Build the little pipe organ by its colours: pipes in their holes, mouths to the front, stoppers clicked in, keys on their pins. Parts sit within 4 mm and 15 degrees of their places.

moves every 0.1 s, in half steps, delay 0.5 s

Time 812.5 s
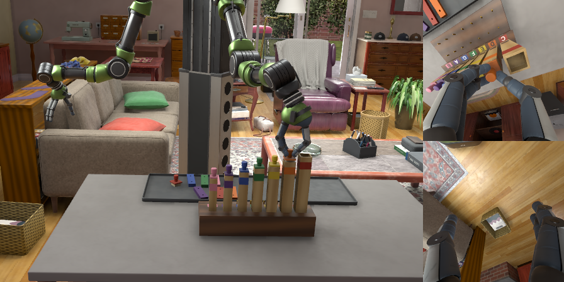C518 R318657805500600500447500415126t500425646i512574647m488574647e395593795 L563618577495600501588505452007t500511645i512487646m488489646e532567670

Lt500480489i500517493
L500524503
L500512503
L502510504
L502510504
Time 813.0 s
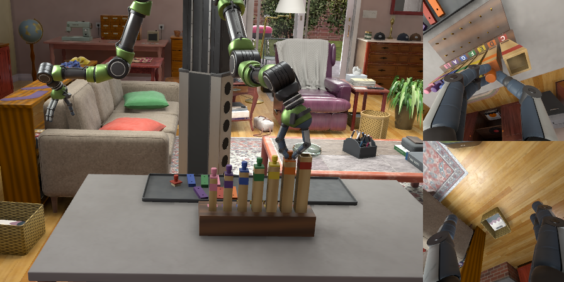C518 R318657806500600500447500415126t500425646i512574647m488574647e395593795 L563620577495600500588504452005t500511644i512487645m488489646e533566669

hold
L501510506
hold
hold
L500510503t500485493i500513495m500513495
